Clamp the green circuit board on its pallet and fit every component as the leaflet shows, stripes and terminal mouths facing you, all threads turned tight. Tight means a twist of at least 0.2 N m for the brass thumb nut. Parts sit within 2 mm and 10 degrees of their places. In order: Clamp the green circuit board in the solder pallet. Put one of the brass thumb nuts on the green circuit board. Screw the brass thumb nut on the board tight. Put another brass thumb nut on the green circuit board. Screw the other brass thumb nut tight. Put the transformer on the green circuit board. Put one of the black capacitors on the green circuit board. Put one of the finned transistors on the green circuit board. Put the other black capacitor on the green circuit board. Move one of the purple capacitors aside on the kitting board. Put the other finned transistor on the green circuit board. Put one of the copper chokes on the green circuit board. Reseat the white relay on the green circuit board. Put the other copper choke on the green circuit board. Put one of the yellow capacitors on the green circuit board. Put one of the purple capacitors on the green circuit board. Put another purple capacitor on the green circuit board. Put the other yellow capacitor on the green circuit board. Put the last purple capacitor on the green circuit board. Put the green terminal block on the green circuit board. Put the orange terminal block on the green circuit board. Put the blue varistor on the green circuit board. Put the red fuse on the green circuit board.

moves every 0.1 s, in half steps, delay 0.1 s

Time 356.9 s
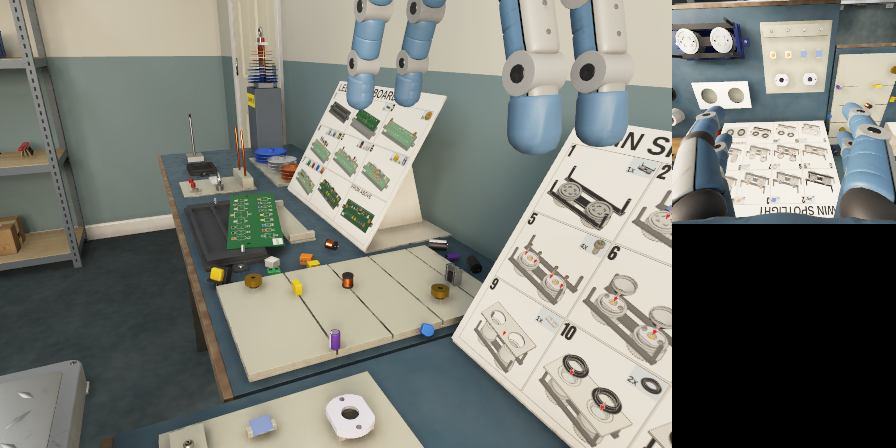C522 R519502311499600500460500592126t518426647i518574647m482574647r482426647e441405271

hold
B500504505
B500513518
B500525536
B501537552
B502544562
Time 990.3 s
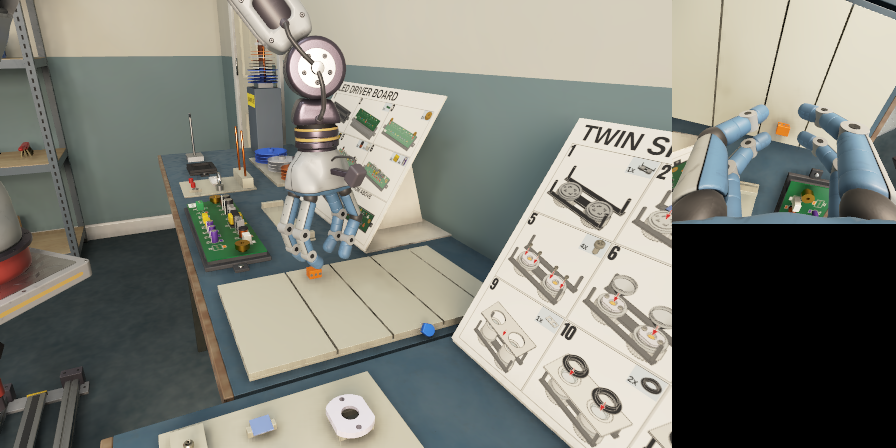C522 R498565397503600494420499440032t518476647i518524647m482524646r482476647e432433395

R494512502504528501500
R496512501502516501500
hold
hold
hold
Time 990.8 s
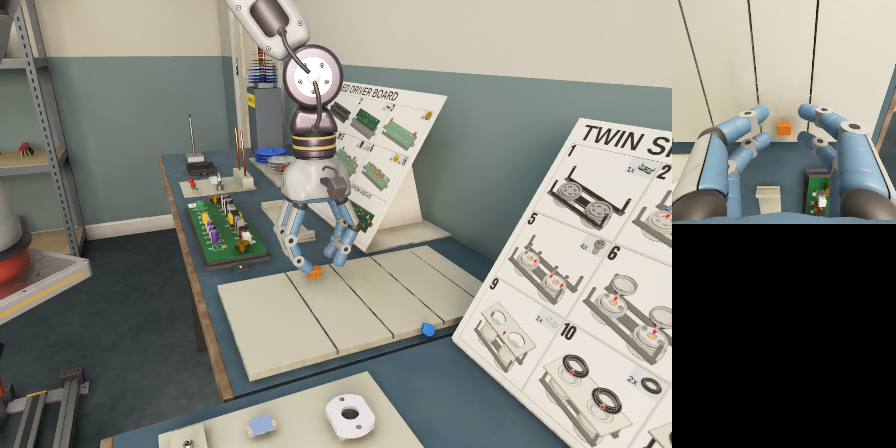C522 R496567397501600497409500459032t518476647i518524647m482524646r482476647e433434394

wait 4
R502512499
R502522499500502500500
R502526499
R500522500
R500520500
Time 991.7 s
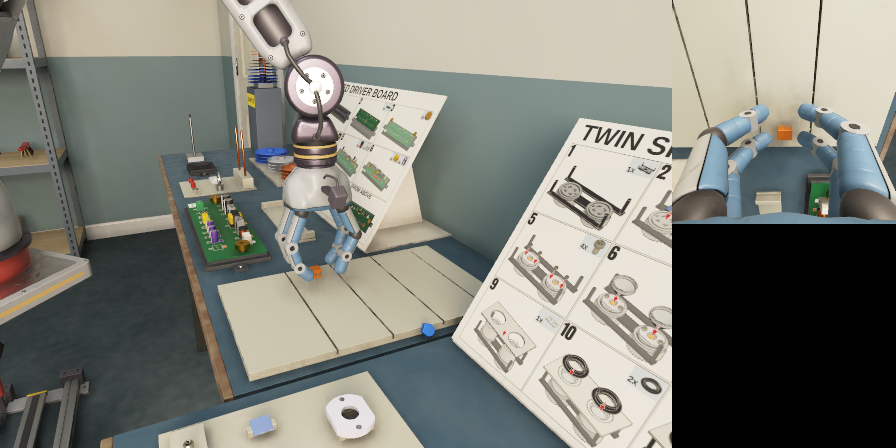C522 R497571397501600497408500460032t518476647i518524647m482524646r482476647e436436394

R500514500
R500510500
hold
hold
hold
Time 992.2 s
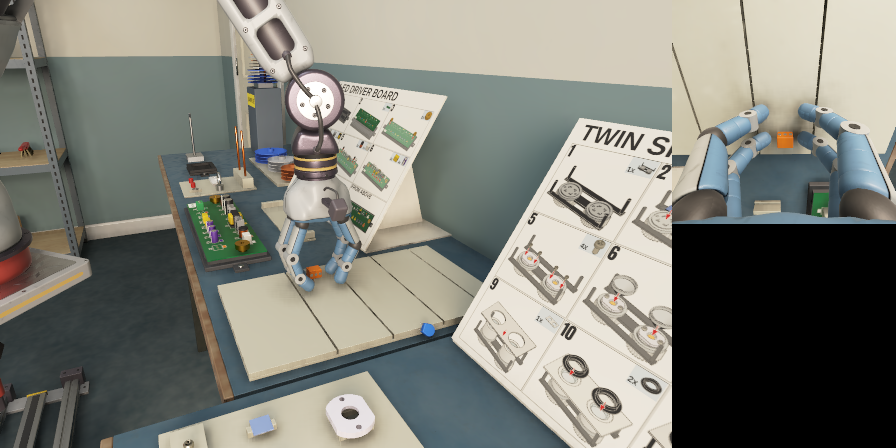C522 R497574397501600497408500460032t518476647i518524647m482524646r482476647e437437394

hold
Rt500504500i500497500m500497500r500503500
Rt500508500i500493500m500493500r500507500
Rt500506500i500490500m500490500r500510500
Rt500506500i500495500m500495500r500505500
Rt500505500i500495500m500495500r500505500
Rt500503499i500497499m500497499r500504499
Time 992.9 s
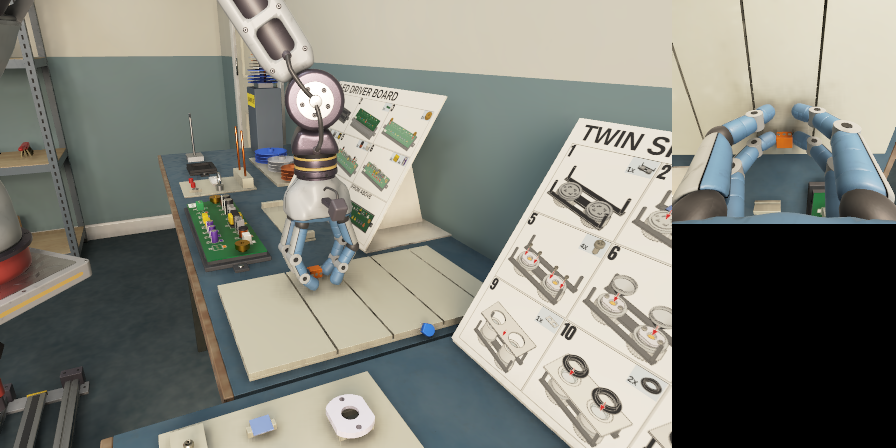C522 R497574397501600497408500460015t518484647i518516647m482517647r482483647e437437394

Rt500504498i500492497m500491497r500509497
R500502500t500507496i500488495m500486494r500514494
Rt500507497i500489495m500485494r500515494
hold
hold
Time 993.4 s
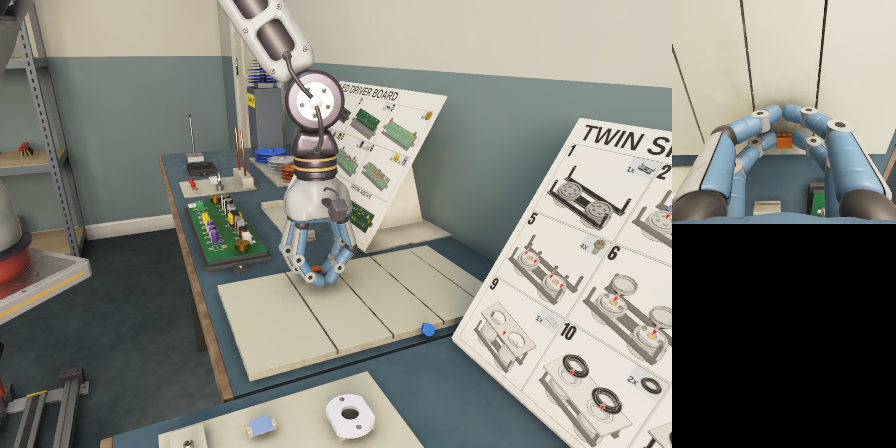C522 R497574397501600497408500460000t518492644i518505643m482515646r482484646e437437394

R500474500t500495502i500507503m500496499r500504499
R502452499500498500500
R504454499511488503500t500496501
R507474496523476508500t500502499i500497499m500490496r500510496
R510484493531468506500t500507497i500490496m500485494r500515494
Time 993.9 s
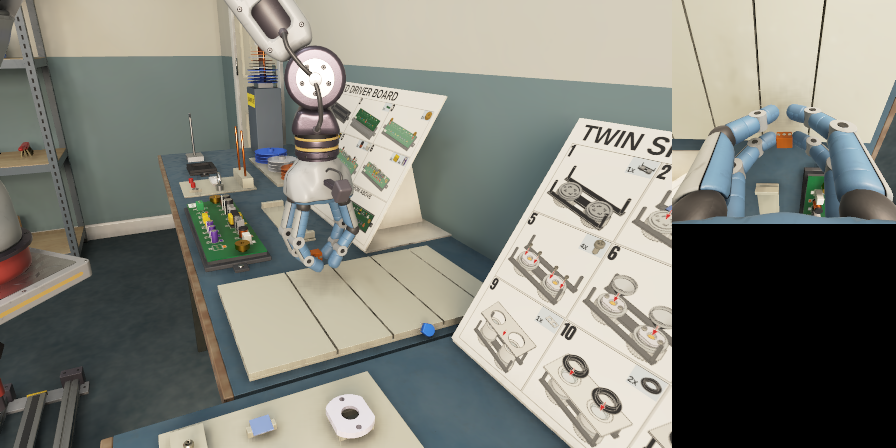C522 R498566397499600505412501452006t518488645i518511645m482516647r482484647e434434392

R512490492536464502500
R512492492541462497500i500495497
R511494495545464491500t500499500i500501500m500490496r500510496
R511496495547466482500t500495502i500507503m500496499r500504499
R510498493547468476500
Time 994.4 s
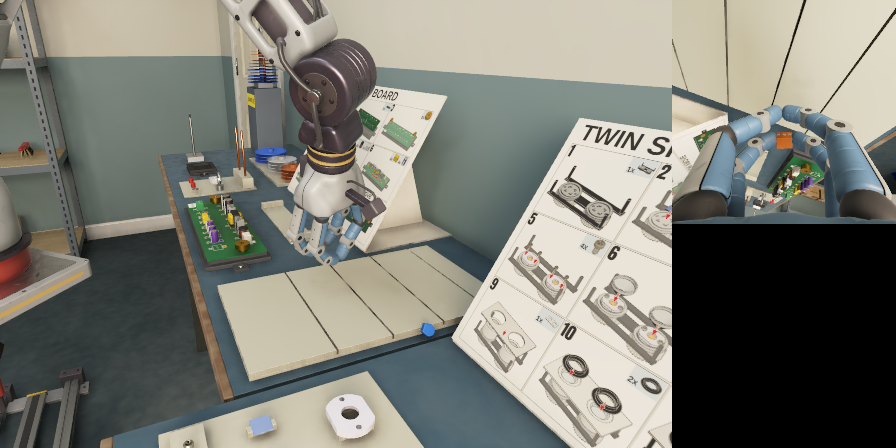C522 R500564396496593537430523433000t518491644i518506643m482516646r482484646e437437383

R510498493546472470500t500501500i500500499m500491497r500510497
R510498493546474464500t500506498i500491496m500485494r500515494
R508498491544480456500t500506497i500491496
R508498491540484451500i500495498
R506496492537490446500t500499500i500501500m500490496r500510496
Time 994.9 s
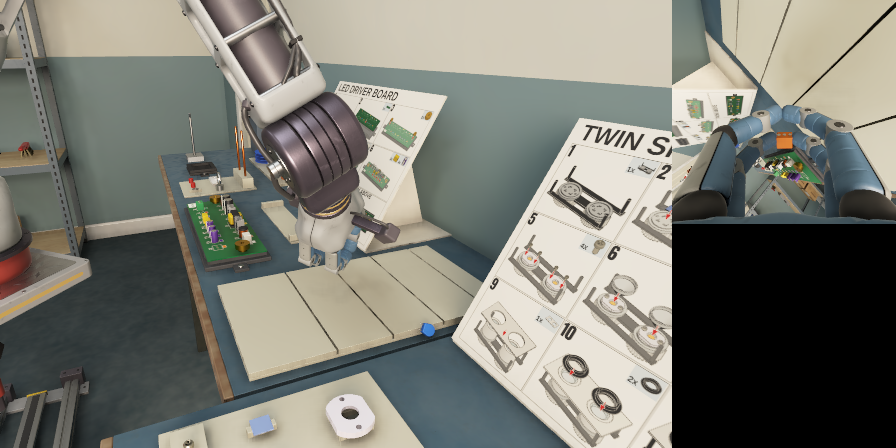C522 R504562395512567574464572441000t518492643i518505642m482516646r482485646e442444367

R504498493531496441500t500495502i500507503m500496499r500504499
R502498491526502437500
R502498491519508436500t500501500i500500501m500490496r500509496
R502498491511514435500t500506497i500492496m500485494r500515494
R500496494500518435500i500491496
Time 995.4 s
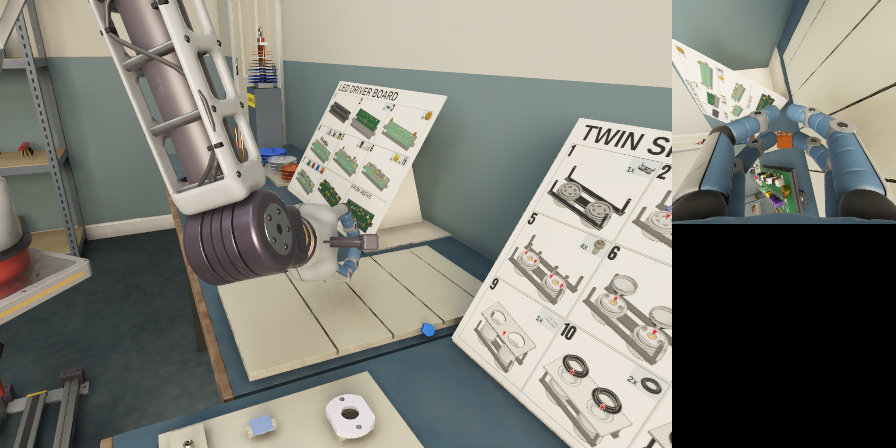C522 R505561394540537584505591458003t518489645i518509645m482516646r482484646e444450357

R498498494490522436500
R498496494482524438500t500499500i500501500m500490496r500510496
R498498499472526439500t500495503i500507503m500496499r500504499
R499500502463528442500
R499502502454528447500t500501500i500499500m500490497r500509497
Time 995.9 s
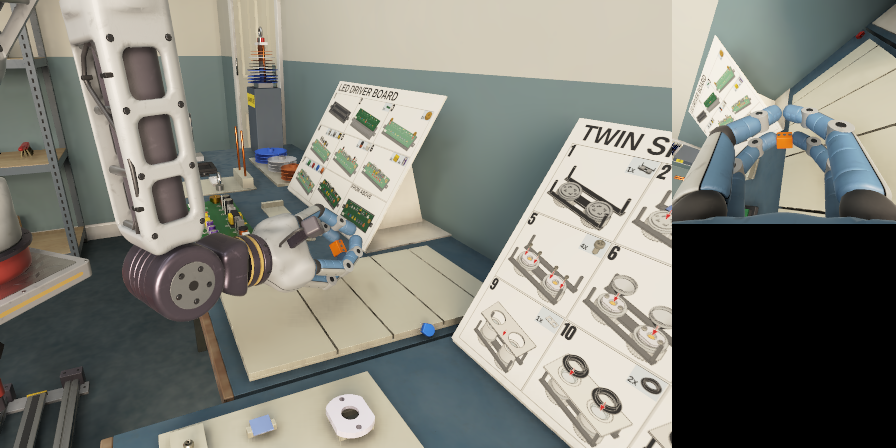C522 R506559392571516568542569440003t518489645i518509644m482516646r482484646e447455355

R501502504448526450500t500506497i500491496m500485494r500515494
R502504506446524457500i500491496
R502508508446522463500
R502514506451516472500t500499500i500501500m500490496r500510496
R503520503462512482500t500495502i500507503m500496499r500504499
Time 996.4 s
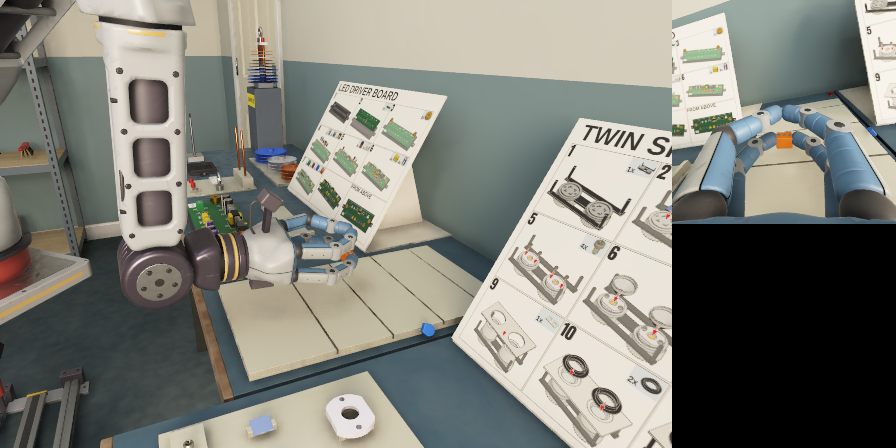C522 R507561393590510543542510410000t518492644i518505643m482515646r482484646e455460364

R502528501478508490500
R502532501t500501500i500500499m500491497r500509497
R502524499t500506498i500492496m500485494r500515494
R500508500
hold
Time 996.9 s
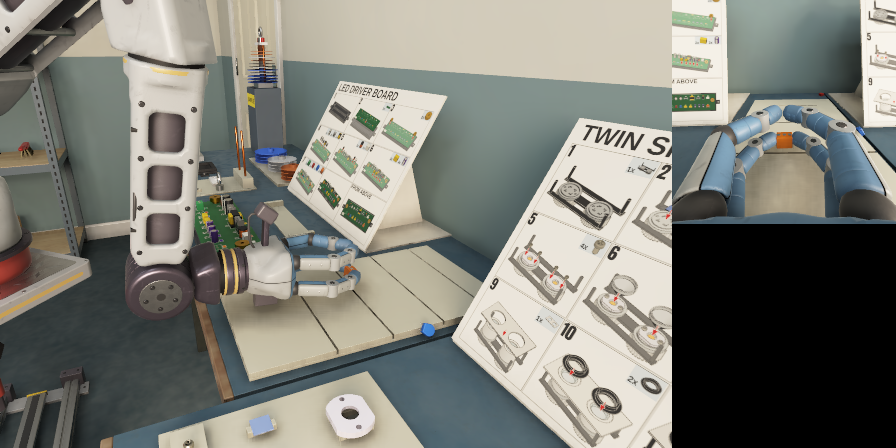C522 R507567393591510539539500408000t518492644i518505642m482515646r482484646e459466365

Rt500499500i500500501m500490496r500510496
Rt500495502i500507503m500496499r500504499
hold
Rt500501500i500500499m500491497r500509497
Rt500506497i500492496m500485494r500515494
hold
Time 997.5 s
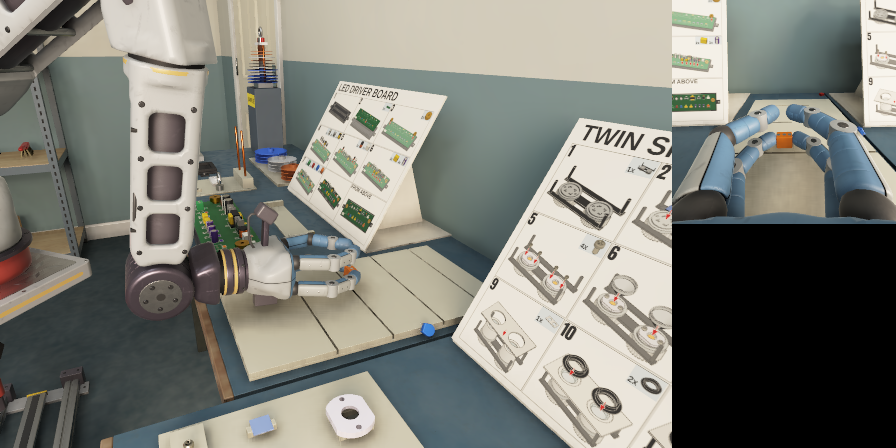C522 R507567393591510539539500408003t518489645i518509644m482516646r482484646e459466365

Ri500495498
Rt500499501i500501502m500491497r500509497
R500504500t500495502i500507503m500496499r500504499
R499510498
R501512498t500500499i500500499m500491497r500509497
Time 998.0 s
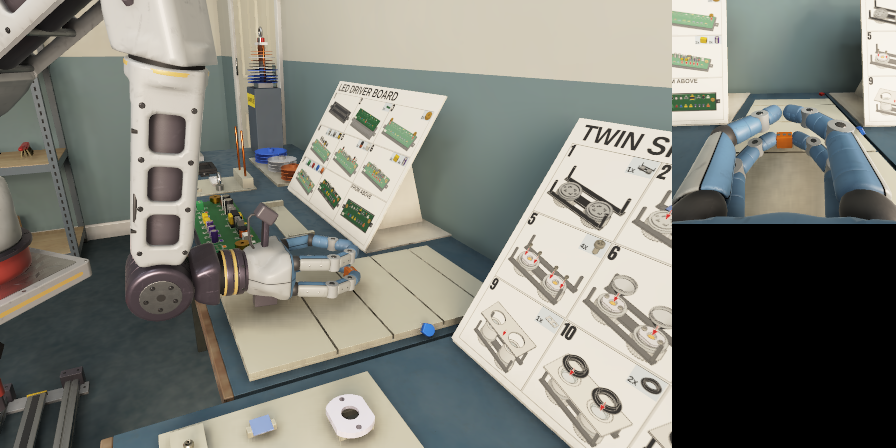C522 R507567393591510539539500408003t518489645i518509644m482516647r482484647e459466365

R502510499t500506498i500492497m500485494r500515494
R502508501t500506498
R501506502i500494498
R500506500t500501500i500497499m500487495r500513495
R500508500t500495502i500506503m500496499r500504499
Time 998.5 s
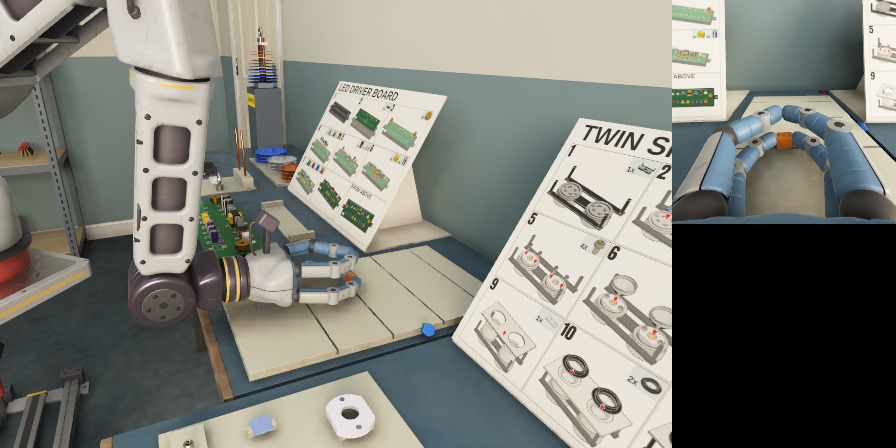C522 R507570393591510539539500408000t518492644i518505643m482516646r482484646e461469365

R500508500
R500506500t500497501i500505501m500495498r500505498
R500500500t500503499i500497498m500489496r500511496
Rt500507497i500491496m500485494r500515494
Rt500506497
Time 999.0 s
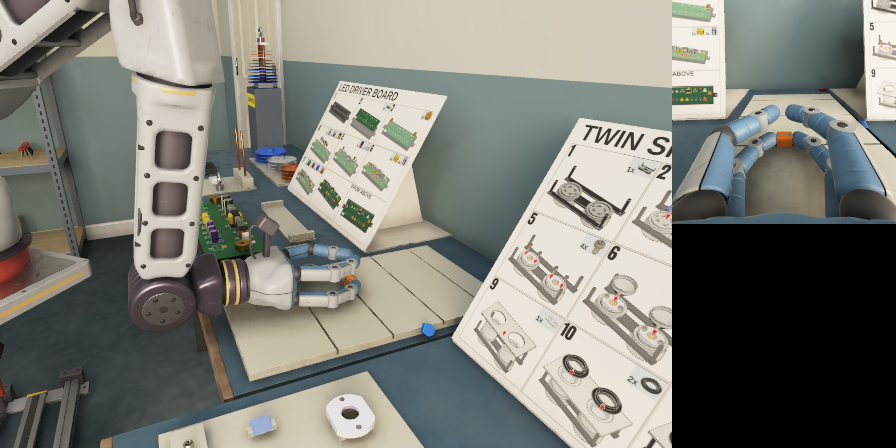C522 R507570393591510539539500408000t518491644i518507643m482516646r482484646e461470364

Ri500495498
Rt500502499
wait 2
Rt500498500i500502500m500491496r500509496
Rt500491502i500510503m500499499r500500499
Rt500487503i500516504m500506500r500494500
Rm500506501r500494501
Rm500506501r500494501
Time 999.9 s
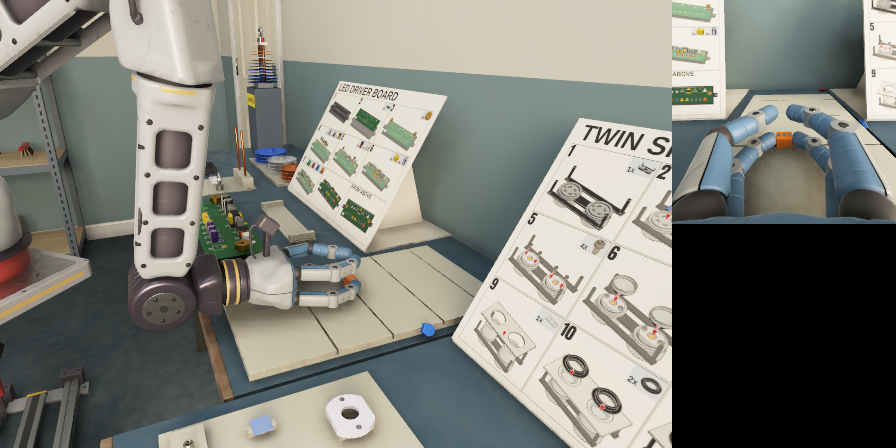C522 R507570393591510539539500408013t518484645i518513645m482517646r482482646e461470364

Ri500504500m500503500r500497500
Rt500499500i500502500m500501500r500499500
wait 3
R500498500
R500492500
R500486500
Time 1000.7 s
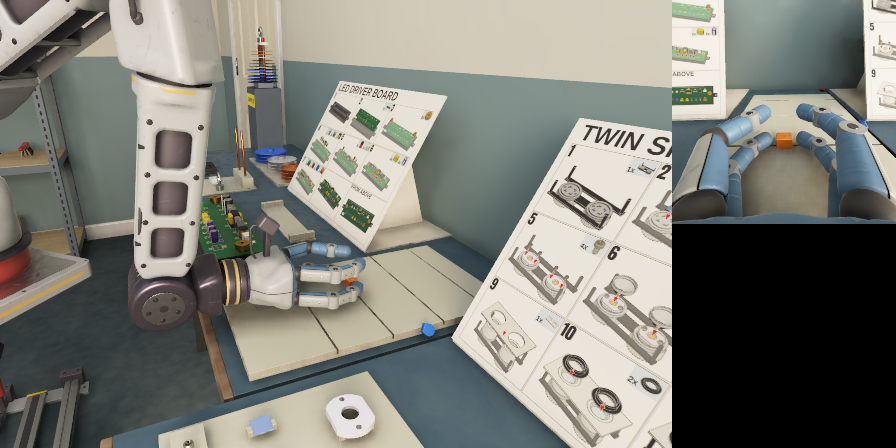C522 R507570393591510539539500408027t518478646i518522646m482522647r482477647e461469364

R500476500
R500470500
R500480500
hold
R500500500
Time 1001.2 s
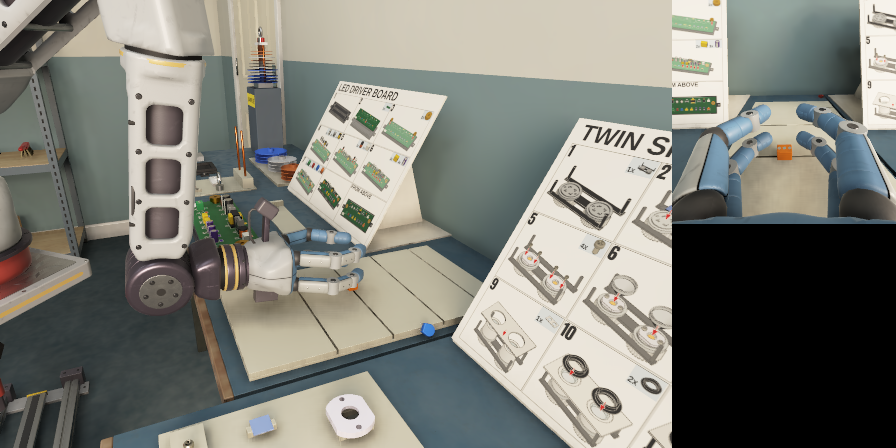C522 R507565393591510539539500408027t518478646i518522646m482522647r482477647e458464365

hold
R500498500t500502500i500499500m500498500r500502500
R500486500507498502500t500501500m500499500r500501500
R499474502517496508500t500504499i500494498m500494498r500506498
R499476502533490515500t500501500i500499500m500499500r500501500
R497486503551484525500m500499500r500501500
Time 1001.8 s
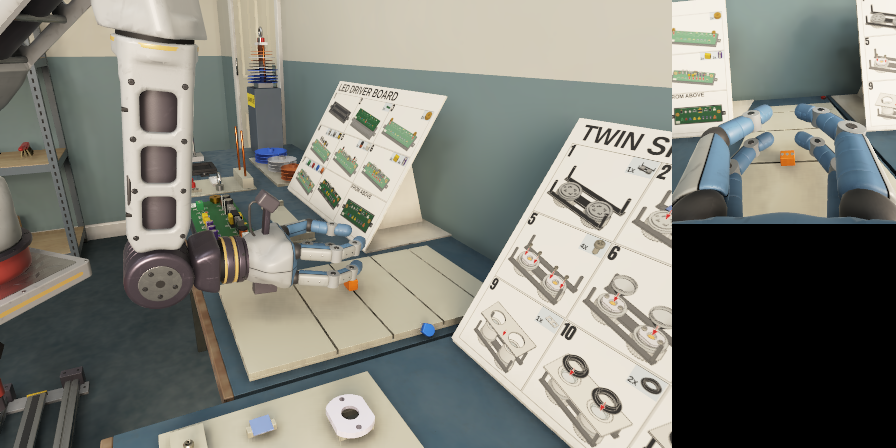C522 R507561393589510544542514410021t518481646i518518645m482519646r482481646e455460364

R497490503559478533500t500504499i500495499m500495499r500505499
R495488504563476538500t500501500i500500501m500500501r500500501
R494488500560476543500t500502500i500497500m500497500r500502500
R493490498555474547500t500499501i500502501m500502501r500499501
R495492497548472551500m500501500
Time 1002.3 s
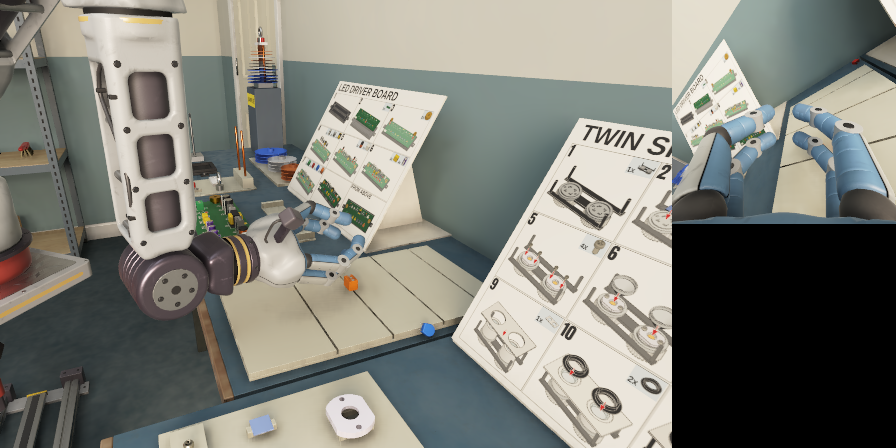C522 R505558394574510566541571443018t518483646i518517646m482517646r482482646e450457356

R495494497543472554500
R496494495535474559500t500499500
R498496494528474561500
R500494494518476562500
R503492495509478562500
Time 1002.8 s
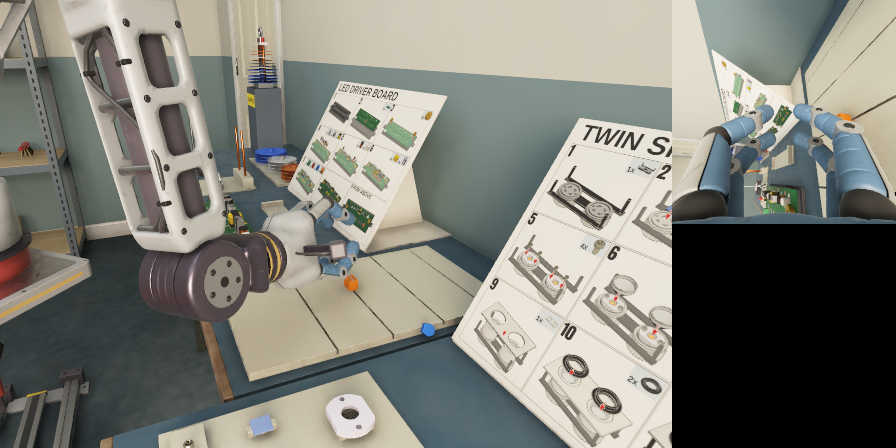C522 R504557394548521585505596474021t518481647i518518647m482519646r482482647e446454353

R505490496499482563500
R506492498491484565500
R506492500485488565500
R508494500478494562500
R509492504471500560500
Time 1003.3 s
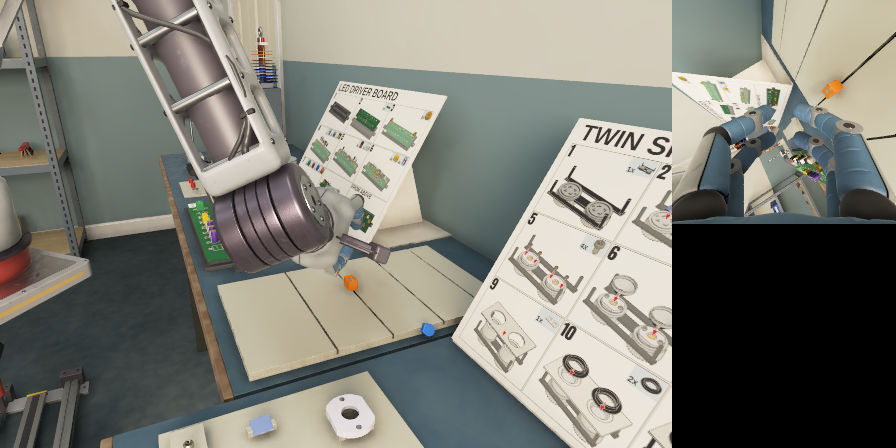C522 R504556393517548586456582463021t518481647i518519647m482519646r482482647e443448360

R508494506466504557500
R509496510461510555500
R509498510458516551500
R510500512455520546500
R508504512453524540500
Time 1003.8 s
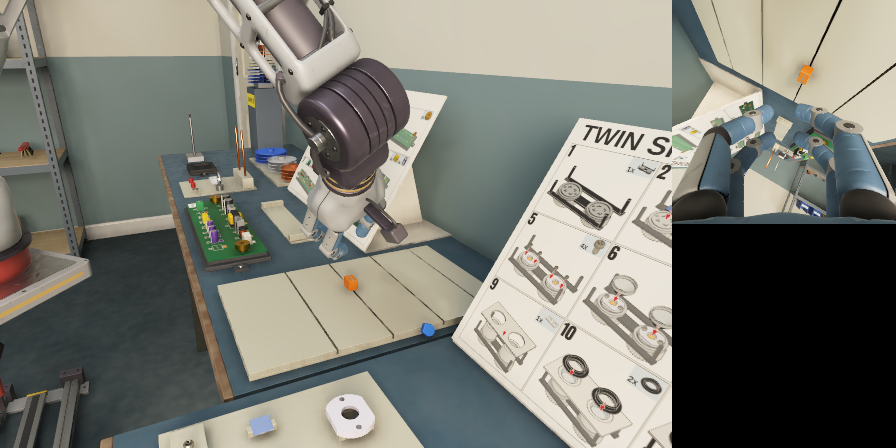C522 R506556395494578563422535449021t518481647i518519647m482519646r482482647e442443372

R508506512453526532500
R507508510457526525500
R505518509468522518500
R502530508478516510500
R501536504489508505500
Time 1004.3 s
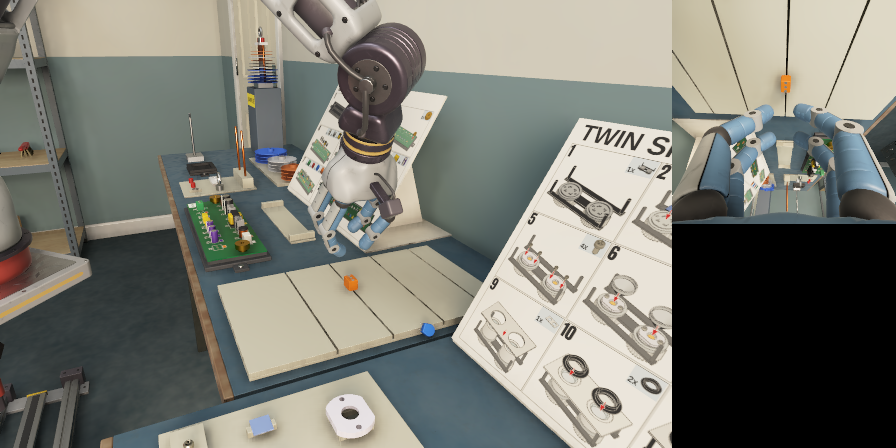C522 R507560396486592536409502460021t518481647i518519647m482519646r482482647e443442382

R500534500
R500522500
hold
R500500500
hold
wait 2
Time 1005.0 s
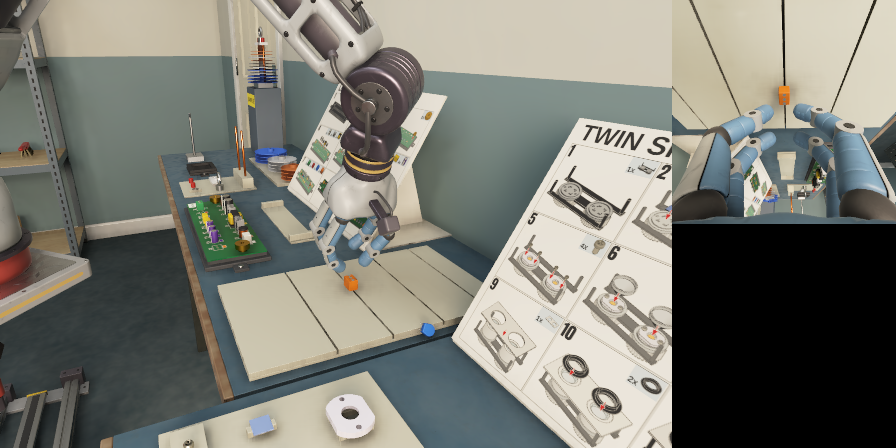C522 R507565396486593535408501461021t518481647i518519647m482519646r482482647e445444382

hold
R499510502
R499520502498500501500
R499526502
R500524500
R500520500
R500514500
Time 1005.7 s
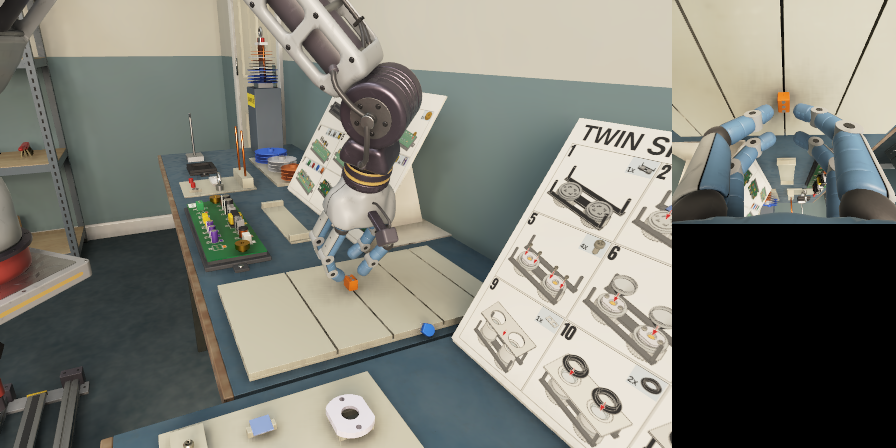C522 R507570397485593534408500461021t518481647i518519647m482519646r482482647e448447382

R500508500
R500504500
hold
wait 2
Rt500503500i500497500m500497500r500504500
Rt500505500i500495500m500495500r500505500
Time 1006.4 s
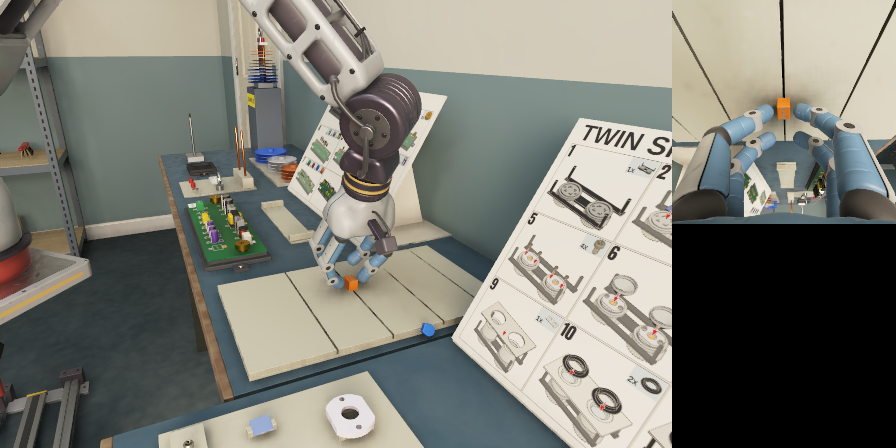C522 R507572397485593534408500461020t518482647i518518647m482518646r482483647e448447382

Rt500505500i500495500r500505500
Rt500505500i500495500m500495500r500505500
Rt500505500i500495500m500495500r500505500
Rt500503499i500496499m500497499r500504499
Rt500507496i500487494m500490495r500510495
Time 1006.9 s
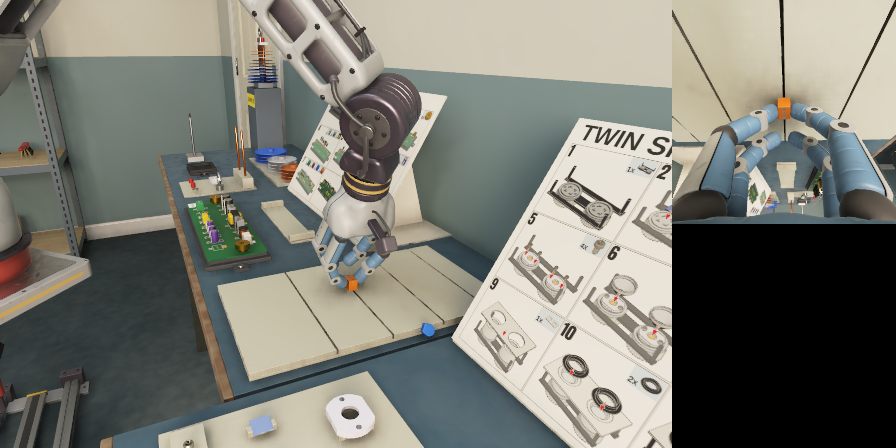C522 R507572397486593534408500461011t518487647i518514647m482511646r482490647e448447382

Rt500513494i500480490m500484492r500517491
R498488501t500514493i500479489m500484492r500516491
R497466503499500498500t500515493i500479490m500486493r500515493
R482452509496486495500r500514493
R460456520491460490500
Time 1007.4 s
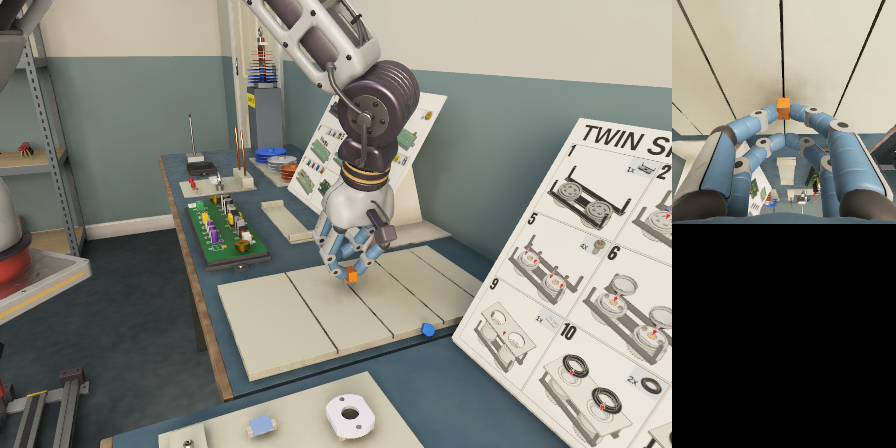C522 R506567397486593533408501460008t518488646i518512646m482506644r482495644e447445382

R443470527487440489500
R437488528487430489500
R439500528487426491500
R444502524488424493500
R450500521488424495500
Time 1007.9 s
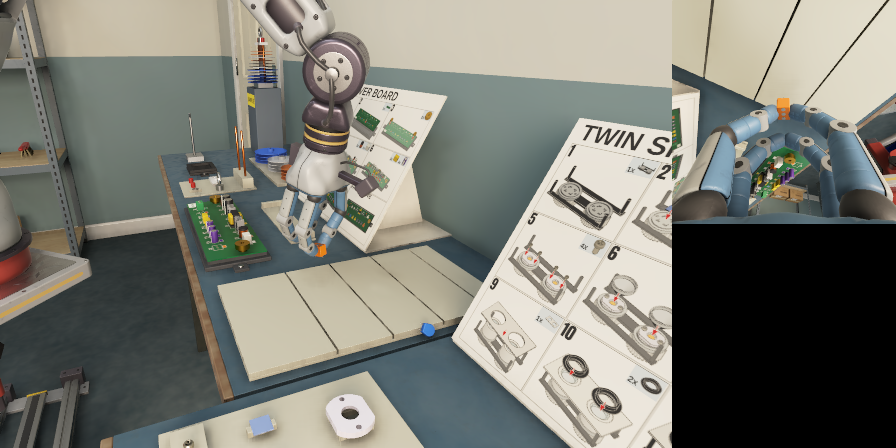C522 R491562403482597513446502416008t518488646i518512646m482506644r482495644e436436391

R451500516488426495500
R454500515489426497500
R457502516489426499500
R461502515489424499500
R460500513490424501500
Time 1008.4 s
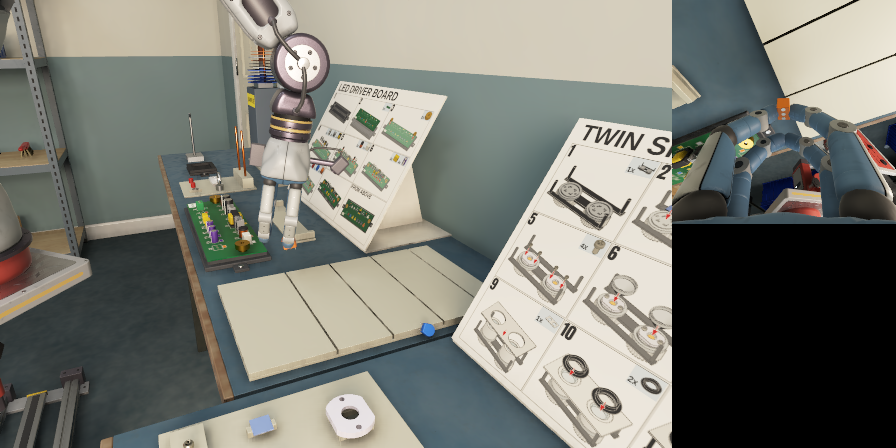C522 R478563407485598489519492402008t518488646i518512646m482506644r482495644e426430401

R463498515490426503500
R465500514491426505500
R467500516491424505500
R465498516491424507500
R466498518491426507500
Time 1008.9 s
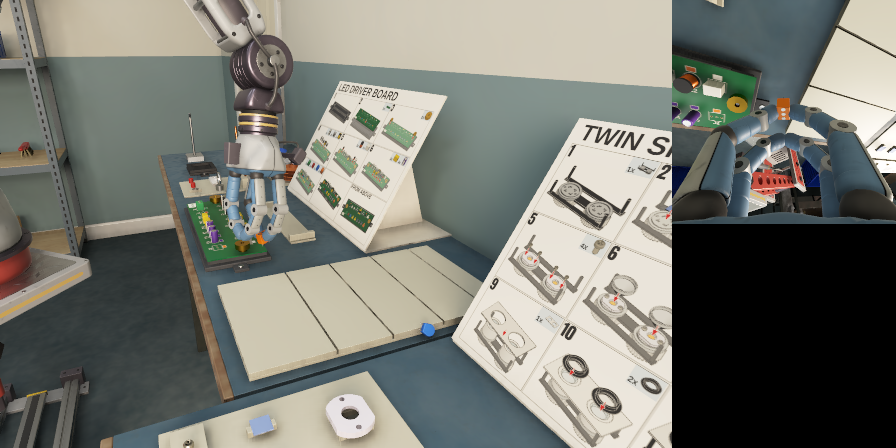C522 R470563410494597475574487433008t518488646i518512646m482506644r482495644e420427406

R466498518491426507500
R467500522492426509500
R465498522490426509500
R463500525490430509500
R463500525492436509500
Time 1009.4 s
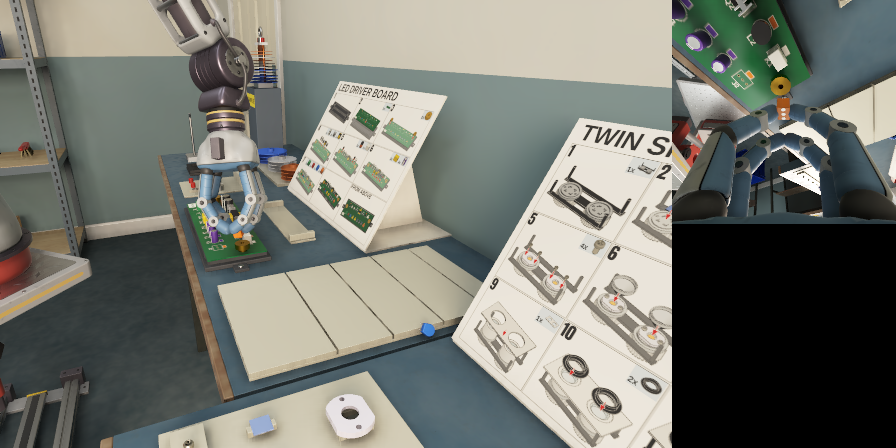C522 R460562415509594467600492503008t518488646i518512646m482506644r482495644e410423411

R467506524492444509500
R469510521493452510500
R476518517494466508500
R486526510497482505500
R495526505499494502500
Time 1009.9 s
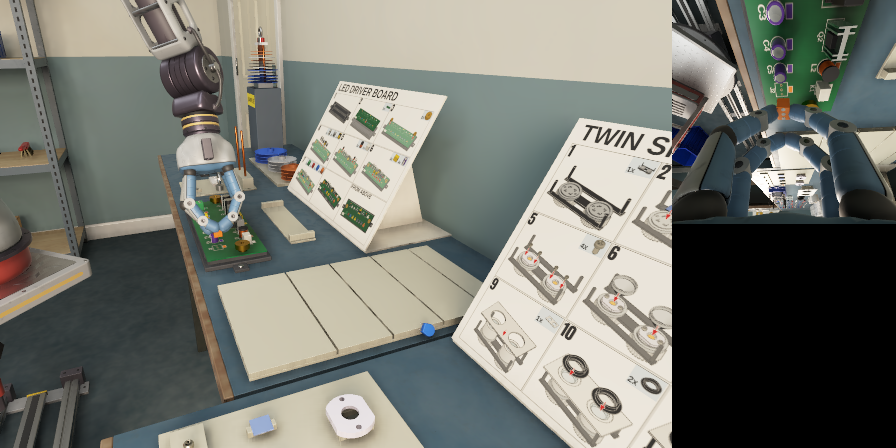C522 R453566420515593466592500540008t518488646i518512646m482506644r482495644e408424416

hold
hold
R500500500
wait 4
R500502500
R500506500
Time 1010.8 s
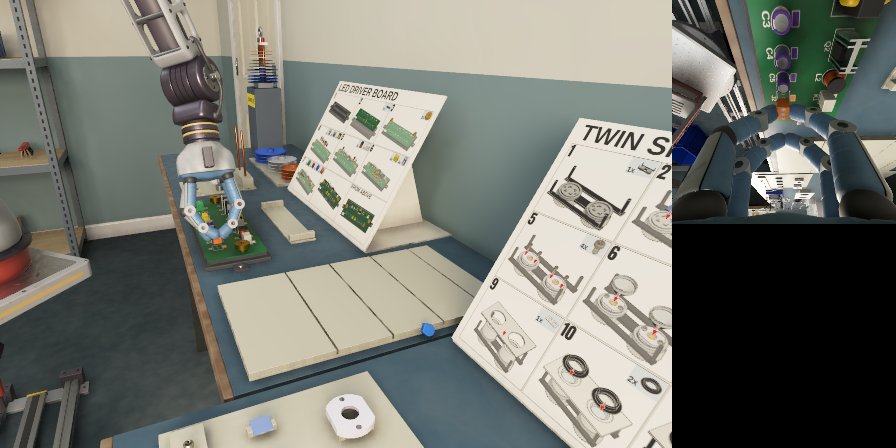C522 R453567420515593466592500540008t518488646i518512646m482506644r482495644e409424417

R500508500
R500506500
R500504500
R500504500
R500506500
